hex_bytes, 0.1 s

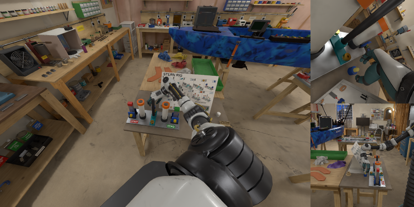R -15 626 582, -25 95 17, -90 -17 -40, 48, tips 15 15 124, 24 78 125, 7 78 125, -10 40 66, -21 39 60. Base. Head -41 47. Camera 1546, 0 73 68, 100 0 0

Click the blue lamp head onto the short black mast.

81A7E786C800800800808800800800800800800800800800800800800800800800800800800800800
